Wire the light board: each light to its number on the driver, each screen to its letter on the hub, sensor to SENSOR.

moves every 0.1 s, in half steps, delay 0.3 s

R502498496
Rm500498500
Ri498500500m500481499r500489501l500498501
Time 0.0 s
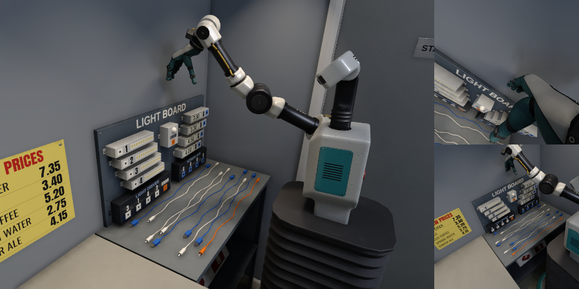C522 R466548530500600500410500543096t515488623i521606624m504606625r487607622l472604602e541558510

Ri496500500m500456485r500458494l502476507
R503496497i495500500m502445462r502437467l506446496
Rm502458456r503449447l507439468
Ri498500500m502482468r502476456l505461455
Rr501496479l501489465
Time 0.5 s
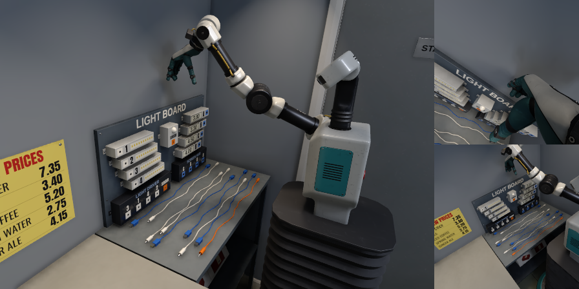C522 R466549530500600500410500543086t515488623i518605624m504573618r487578620l473590608e541558510

Rm500499494l500501483
Rm500500496r500500498
R502492496r500501496l501500497
R503480497e504482500
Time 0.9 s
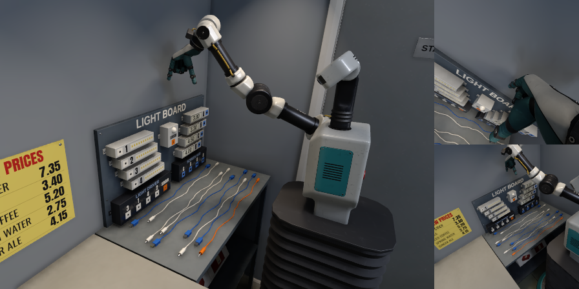C522 R466548530500600500410500543072t515488623i516605624m506544578r490539570l478539564e541558510

R504464495r500500498e507466499
R504450495r500500499e510448498
R504444495e512436497
R502436496e519420497
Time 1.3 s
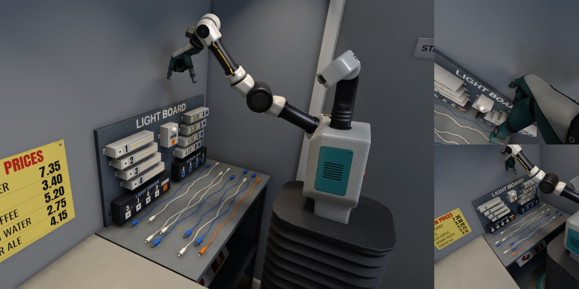C522 R466546530500600500410500543072t515488623i516605624m506544575r490540567l479539560e542556510

R501434498e521418498
R500444500e514432498
R500448500e509442500
R499452497e507444499
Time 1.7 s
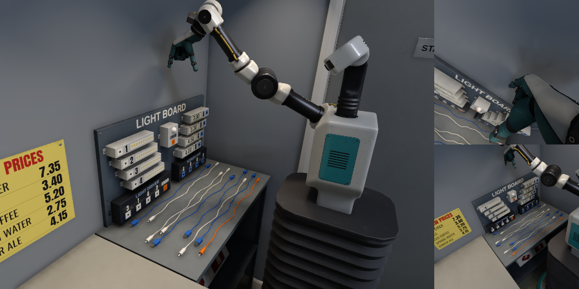C522 R467535529500600500410500543072t515488623i516605624m506544575r490540566l479539560e544543510

R499450497e508442497
R500452496e505448498
R501452498e503450499
R501454498e503452499
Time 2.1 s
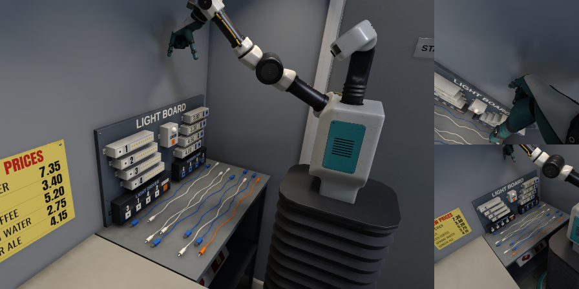C522 R466525530500600500410500543072t515488623i516605624m506544575r490540566l479539560e547530509

R501458498e497460501
R500470496e491480500
R500482496e493494501
hold
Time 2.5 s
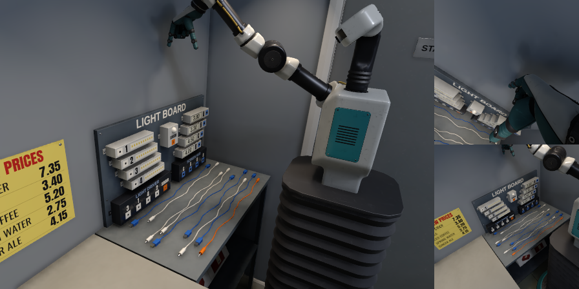C522 R466516530500600500410500543072t515488623i516605624m506544575r490540566l479539560e548520509

hold
hold
hold
hold
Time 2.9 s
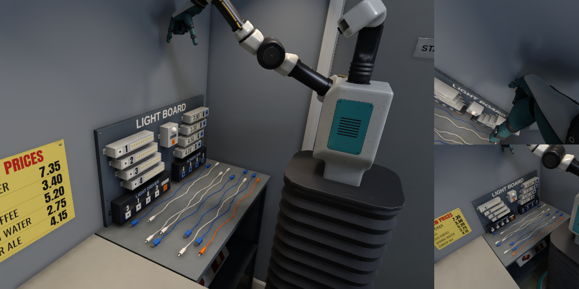C522 R466513530500600500410500543072t515488623i516605624m506544575r490540566l479539560e546517509

R504492500490496508500t500509501i500491501
R504492502480492515500t500512501i500489501
R507496503474490523500t500513501i500486501
R508502501472488527500t500512500i500487500
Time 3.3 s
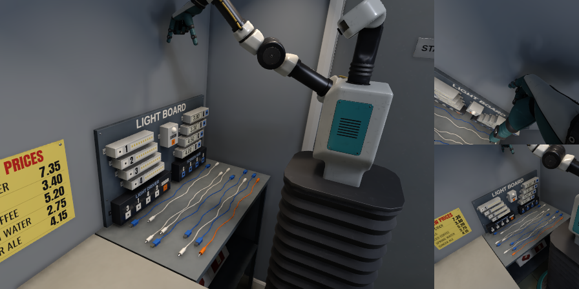C522 R466513529500600500410500543072t515488623i516605624m506544575r490540566l479539560e547517509

R513508495471486531500t500513500i500486500
R519516487470486533500t500513500i500488500
R525526478471488535500t500512500i500488500
R533548475472490533500t500511500i500488500
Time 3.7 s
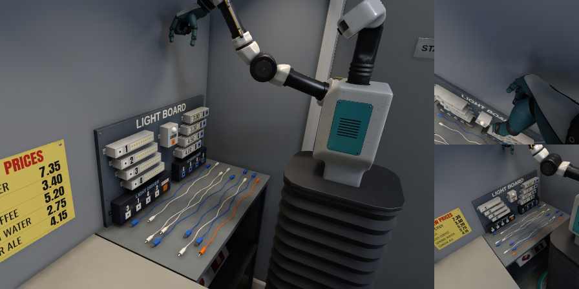C522 R466513530484597482407492537046t515504624i516587625m506544575r490540566l479539560e542530514

R540570474472490529500t500509500i500488500
R548592482472492523500t500509500i500496500
R551608490474494515500t500508500i499496500
R547618499476496505500t500505499i500493499m500500499r500500499l500500499
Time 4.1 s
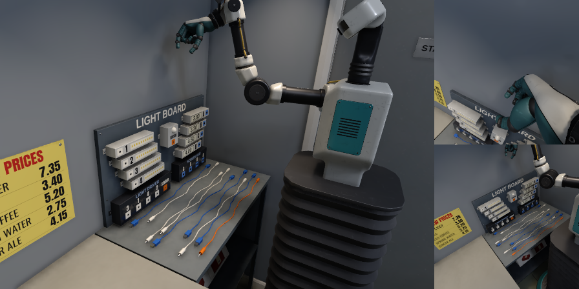C522 R470520526465586463409477533024t515519624i516572625m506544575r490540566l479539560e540552517

R540622505479498497500t502520493i503475492m500500497r500500497l500500498
R533622510483500490500t501508498i501493498m500500499r500500499l500500499
R528622515485502485500t501518494i502486494m500500498r500501498l500500498
R523622517488504482500t499490504i498514505m500500502r500500502l500500501
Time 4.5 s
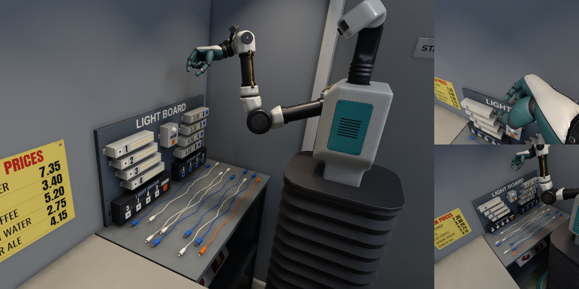C522 R479542524459574447410474534011t515528624i516564625m506544574r490540566l479539560e544580513

R519624522489504480500i498512504
R515622524491506481500
R514622528492508479500
R514622528494512480500
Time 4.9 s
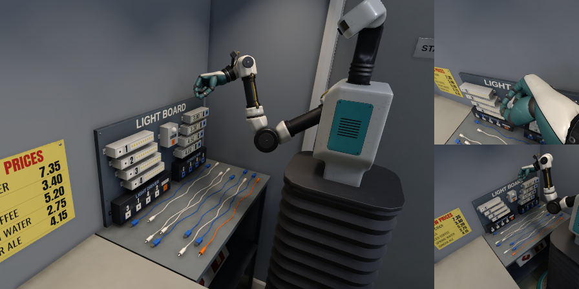C522 R485567527465572441409487538000t516536622i516557624m506544573r490540565l479539559e554599513

R516624529496514479500i500501500
R517620532500516480500
R520620533504518482500
R524616539507522484500
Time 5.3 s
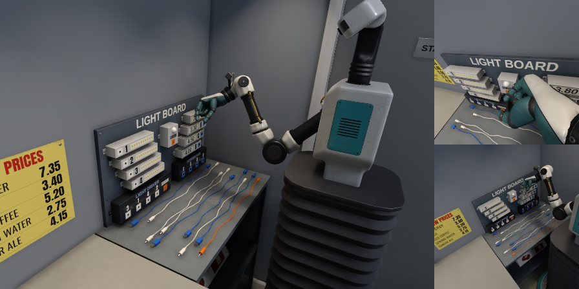C522 R488591533471573438410501544011t515528625i515564625m506544574r490540566l479539559e565611514

R530612546512524483500
R533602559514526484500
R535594568515526485500
R533578568514522489500
